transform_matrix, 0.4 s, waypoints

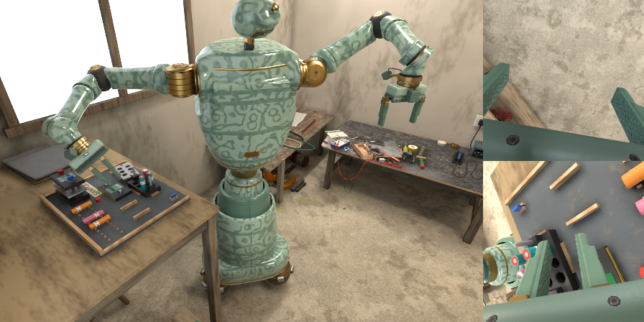R 275 -492 109, 22 59 -78, 37 -79 -49, 27. L 341 456 252, 0 0 -100, 0 100 0, 110. Base. Camera 1129 -240 629, -85 17 -50, 20 98 0
right matrix: 0.900 0.375 0.221 0.275 0.183 -0.786 0.591 -0.492 0.395 -0.491 -0.776 0.109; gripper: 0.027
left matrix: -1.000 0.001 0.000 0.341 0.001 1.000 0.001 0.456 0.000 0.001 -1.000 0.252; gripper: 0.110
base: 0.000 0.000 0.000

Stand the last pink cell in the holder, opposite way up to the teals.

right matrix: 0.948 -0.318 -0.001 0.325 -0.293 -0.875 0.385 -0.540 -0.124 -0.365 -0.923 0.100
left matrix: -1.000 0.001 0.000 0.342 0.001 1.000 0.000 0.456 0.000 0.000 -1.000 0.252
